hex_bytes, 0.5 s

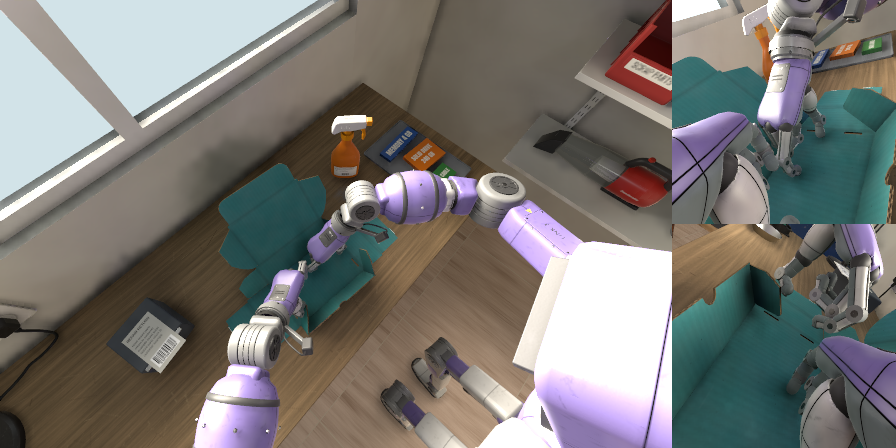R -13 767 233, 0 100 1, -82 0 -57, 41, tips 15 9 117, 15 85 118, 6 43 74, -10 40 66. L -64 716 142, 21 97 13, -7 14 -99, 30, tips 16 -16 107, 16 -78 107, 6 -44 74, -10 -40 66. Base. Camera 1577, 1 92 40, 100 -1 0

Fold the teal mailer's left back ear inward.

8008008008008008009578008008007F980F7FE8008008008008008003AB9DA70E8706344D4AF6800800800800800800800800800800800800800800800
